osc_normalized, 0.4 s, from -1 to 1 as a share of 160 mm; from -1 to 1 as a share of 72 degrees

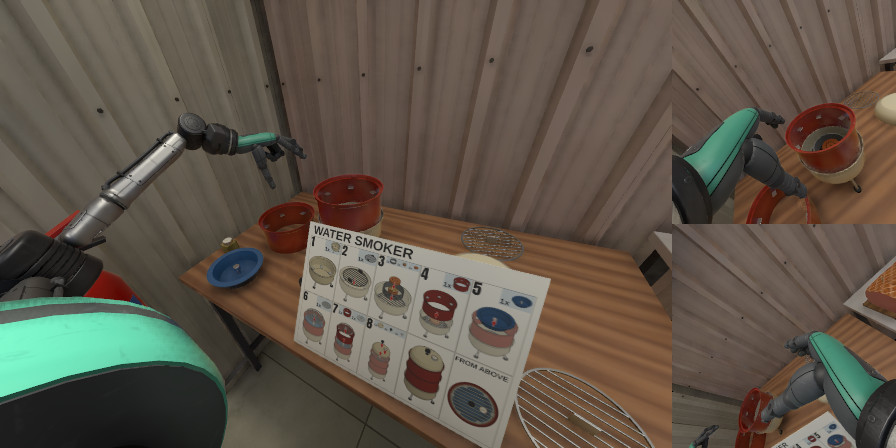R 488 -103 482, 39 91 -16, 89 -41 -18, 96, tips 15 -12 123, 21 106 124, 4 106 125, -13 107 122, -28 104 102. L 542 507 327, 36 -28 -89, -89 20 -42, 96, tips 15 12 123, 24 -105 125, 6 -106 125, -10 -40 66, -21 -39 60. Base. Head 35 26. Camera 154 50 527, 65 52 -56, 57 -82 -10

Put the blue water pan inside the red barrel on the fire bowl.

[0.000, 0.000, 0.000, 0.000, 0.000, 0.000, -1.00, 0.000, 0.000, 0.000, 0.000, 0.000, 0.000, 0.000, 0.000, 0.000, 0.000, 0.000, 0.000, 0.000, 0.000, 0.000, 0.000, 0.000, 0.000, 0.000, 0.000, 0.000, -1.00, 0.000, 0.000, 0.000, 0.000, 0.000, 0.000, 0.000, 0.000, 0.000, 0.000, 0.000, 0.000, 0.000, 0.000, 0.000, -0.002, -0.005, 0.002, 0.000, 0.000]
